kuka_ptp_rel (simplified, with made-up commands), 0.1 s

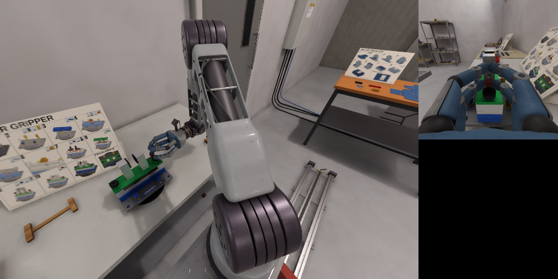R joints 31 51 113 58 99 -77, 689 -8 150, -3 100 1, 100 3 0, 0, tips 18 -6 146, 18 7 146, -18 13 147, -18 -12 147. Torso joints 435. Base. Camera 258 129 564, 51 -54 -66, -73 -69 0

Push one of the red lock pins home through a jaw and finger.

PTP_REL {A1 -0.14, A2 0.09, A3 0.04, A4 0.12, A5 -0.10, A6 -0.10}
